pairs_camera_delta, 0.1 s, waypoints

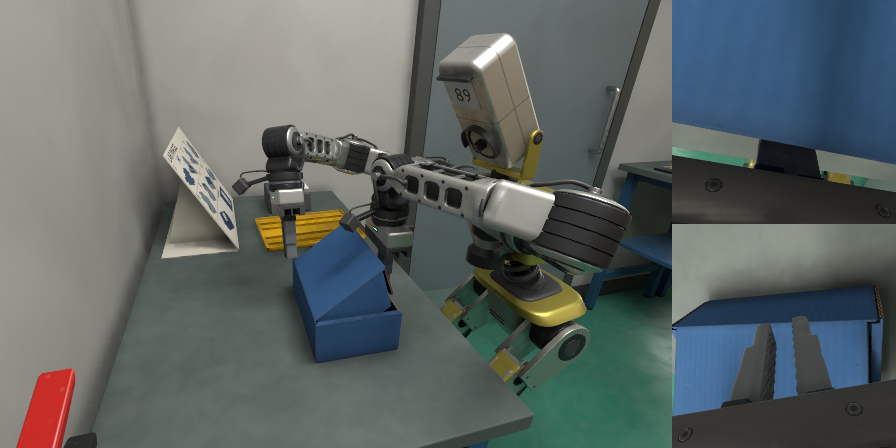R -89 54 731, 6 99 11, -28 -9 96, 15. L 91 105 725, -3 92 39, -27 -38 88, 0. Base. Camera 1269, 3 -92 -39

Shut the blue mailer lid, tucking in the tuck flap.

R: position x=+8 y=-27 z=+10 rotation rx=+2.7 ry=+0.5 rz=+0.5 grip=-6 | L: position x=+0 y=+2 z=+1 rotation rx=+0.0 ry=+0.0 rz=-0.1 | base forward=+0 left=+0 turn_left=+0.0
